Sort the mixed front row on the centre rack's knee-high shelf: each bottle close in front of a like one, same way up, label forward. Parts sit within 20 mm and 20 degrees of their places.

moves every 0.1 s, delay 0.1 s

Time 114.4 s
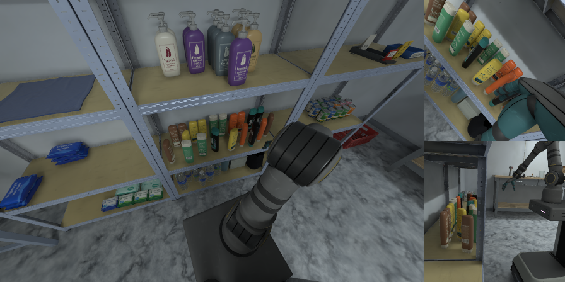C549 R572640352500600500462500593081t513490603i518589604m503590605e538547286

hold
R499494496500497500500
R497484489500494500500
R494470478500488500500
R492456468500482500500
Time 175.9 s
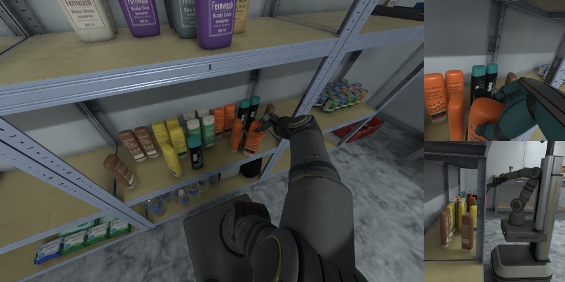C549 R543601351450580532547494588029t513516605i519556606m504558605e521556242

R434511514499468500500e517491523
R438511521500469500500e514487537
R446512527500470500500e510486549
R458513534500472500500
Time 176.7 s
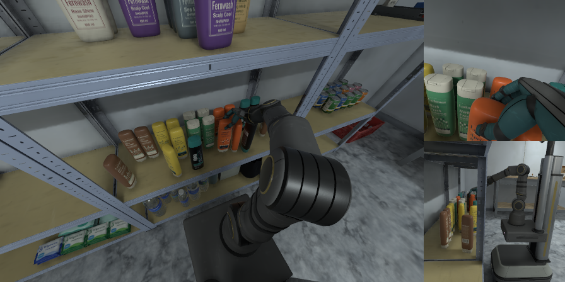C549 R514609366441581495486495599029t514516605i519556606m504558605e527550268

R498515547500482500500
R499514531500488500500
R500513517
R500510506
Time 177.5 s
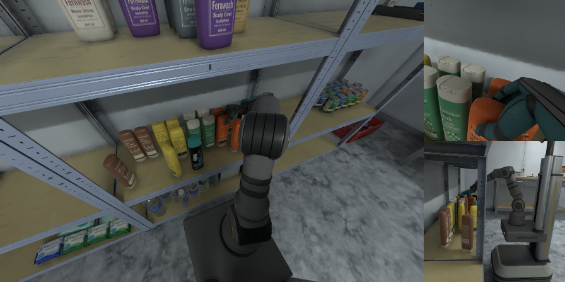C549 R516613383444581483465496594029t514516605i519556606m504558605e527552299

hold
R500500499t504526492i498483494m500490496
Rt501509499i499494499m500497499
R501500498t500499500i500501500m500501500
R501499498m500502500
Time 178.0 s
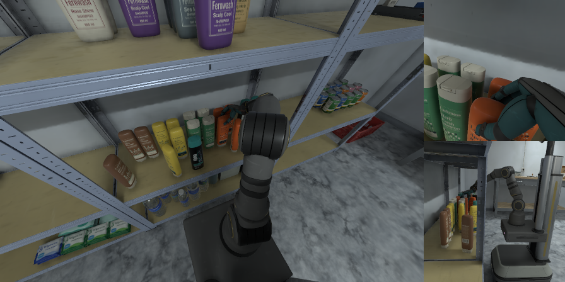C549 R516613383444581483465495594029t514515605i519557606m504558605e527551299

R501492498t500499500i501502500m500502500
R501483499t500498500i500502500m500502500
R500474500t500496500i500506500m500505500
R501469501500501500500t499493499i499511499m500510500
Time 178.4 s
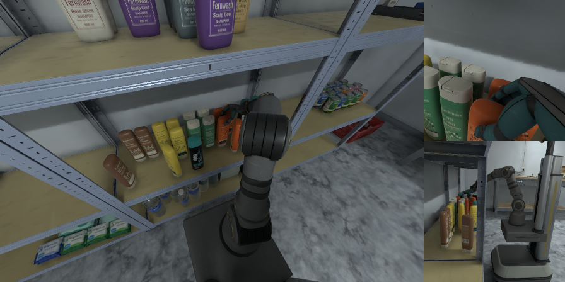C549 R516611382444581483465495594034t514513605i519559606m504560605e527551297

R506470503500507499500t499490500i499515500m500515500
R514473504500514497500t499489500i499515500m499515500
R524479504501525496500i499510500m499510500
R534485504501534494500
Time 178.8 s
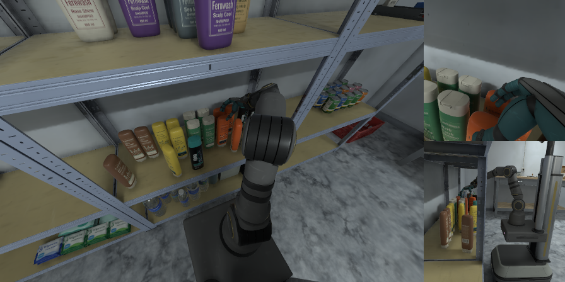C549 R518603383444581486470496595058t513504605i518574606m504574606e528550294

R541490504501541494500
R545494505500544493500
R547495507499545494500t500501500
R548496508499544494500
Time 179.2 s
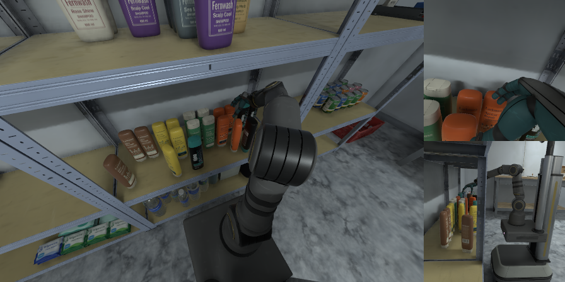C549 R526602382448585508509496599067t513499605i518579606m503579606e525550280

R548496511499542496500
R548497513499540497500
R548498515499539498500
R549500516499538498500
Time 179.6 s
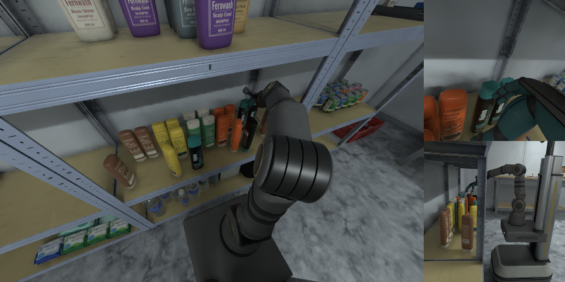C549 R541601385460587527552497585066t513500605i518579605m503579606e526550275

R550502518499539498500
R551505519499540499500
R551506521499541499500
R549507522499542498500
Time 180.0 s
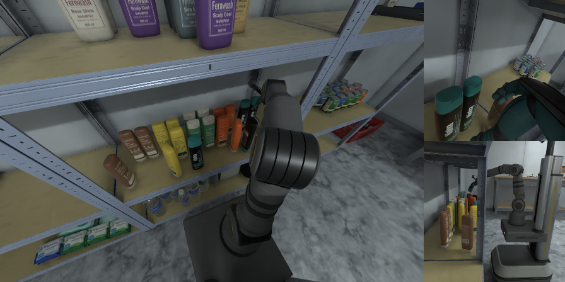C549 R557602390474588539581498558066t513500605i518579605m503579606e525550281

R545507523497543498500
R539506523495542499500
R530503520493537500500
R522502516493531501500
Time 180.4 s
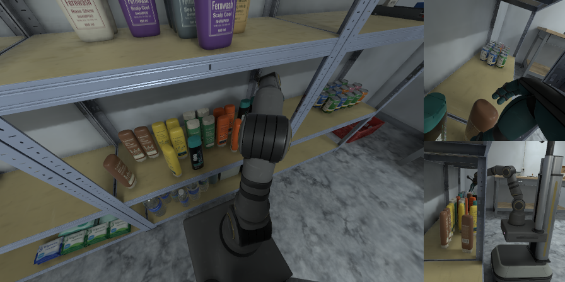C549 R571604397493590544598499518066t513500605i518579605m503579606e522555296

R512501510495520501500
hold
hold
hold
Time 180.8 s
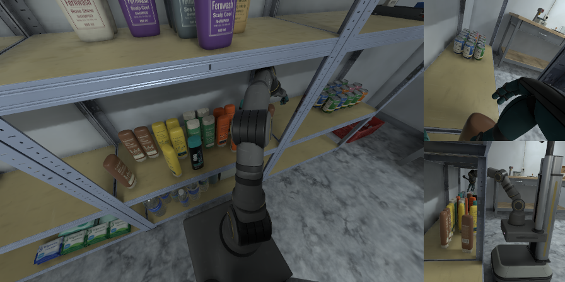C549 R580601404503592539600500492066t513500605i518579605m503579606e525559311

hold
hold
R500508501499496500500t500504500i500495500m500495500
R500516501499493500500t500509500i500490500m500489500
R500525500499493500500t500510500i500489500m500488500
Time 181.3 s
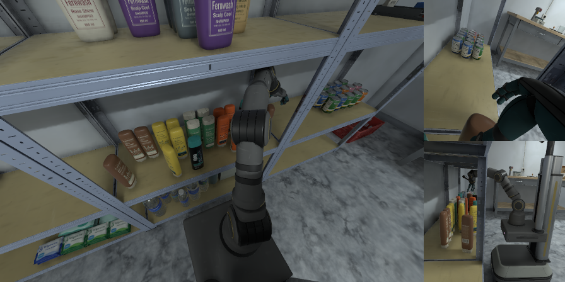C549 R580601404503592539600500492065t513501605i518578605m503578606e525559312

R500528500500494500500t500510500i500489500m500488500
R500527500t500509500i500488500m500487500
R500523500t500509500i500488500m500487500
R500515500t500510500i500488500m500489500
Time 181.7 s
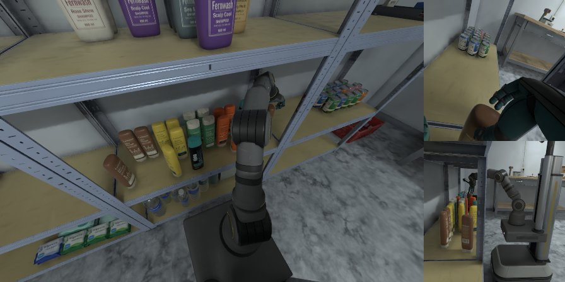C549 R580609404501592538600500499039t513512605i518564606m503563606e525559311

Ri500494500m500499500
Rt500506499i500496499m500497499
Rt501519495i499489496m500493497
Rt502529490i499481493m501488495
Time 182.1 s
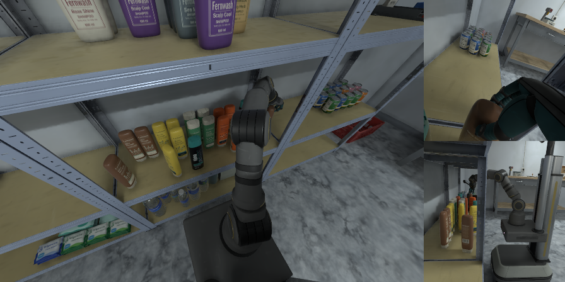C549 R578615401501592539600500498030t513515605i518558606m503558606e521562309

R500502500t502532488i499479492m501487495
R500496500t502533488i499478492m501485495
R500491500
R500490501
hold
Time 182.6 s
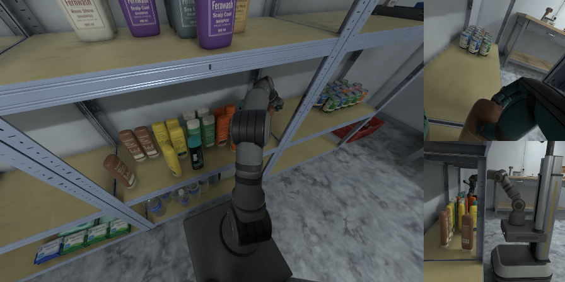C549 R580612404500592538600500499028t513516605i517556605m504557606e525559311

hold
R500496499
R500497499
hold
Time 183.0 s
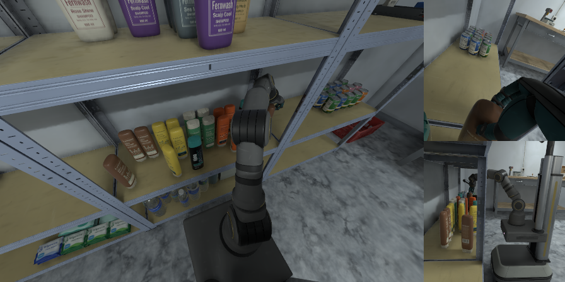C549 R580610404500592538600500499028t513516605i517556605m504557606e525559311

hold
hold
R496496488499501500500
R491493474
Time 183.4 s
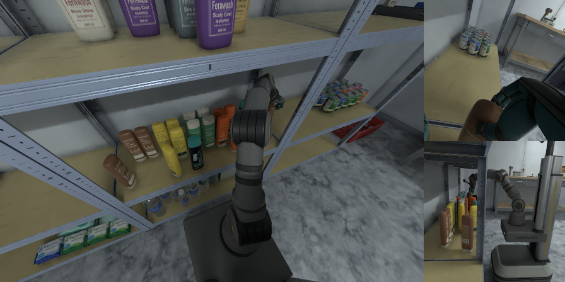C549 R580610404500592538600500499028t513516605i517556605m504557606e525559311

R484491455499502500500
R478491441500503500500
R475494431
R474496426499504501500
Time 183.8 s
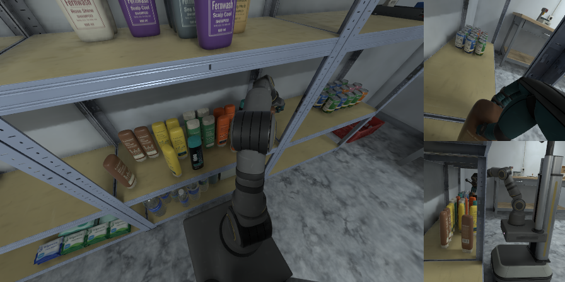C549 R576607393501592538600500497028t513516605i517556605m504557606e523553301

R472499425
R470499426498503501500
R466500432499503500500
R463499441499503500500
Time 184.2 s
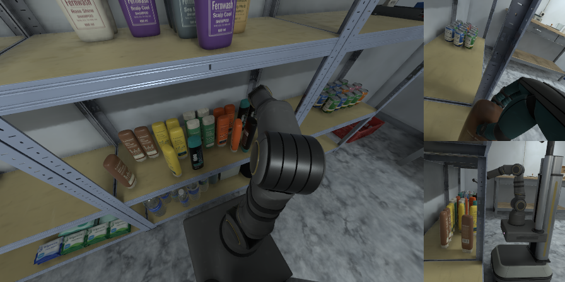C549 R565610368502593538600500493028t513516605i517556605m504557606e527550274

R458499454
R453499466
R444499478
R435500489499499501500
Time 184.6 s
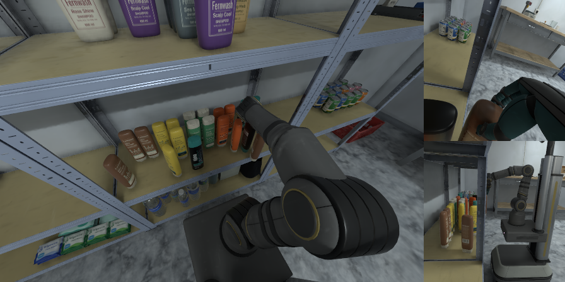C549 R553610352503593538600500491028t513516605i517556605m504557606e534551258

R427500498
R423501505499498501500
R422502509498498501500
R424504511498497501500
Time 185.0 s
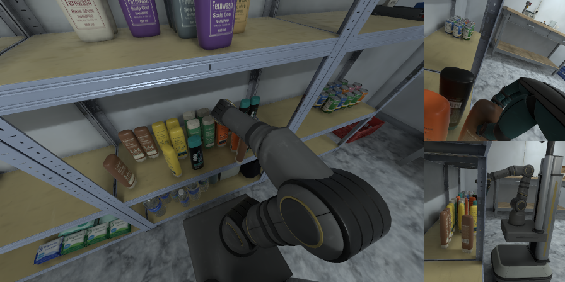C549 R532610350503593537600501492028t513516605i517556605m504557606e532551261

R433506510
R446508509
R465509506
R481510503
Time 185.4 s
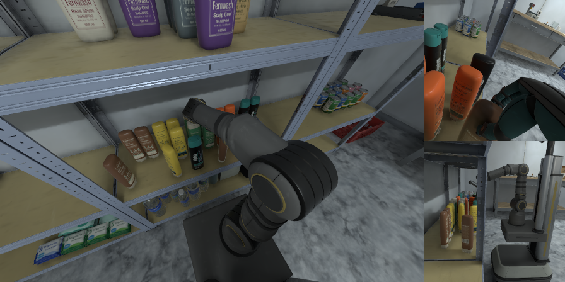C549 R514609356501593536600501495028t513516605i517556605m504557606e527546274

R492509501
R498507500
R500504501
hold
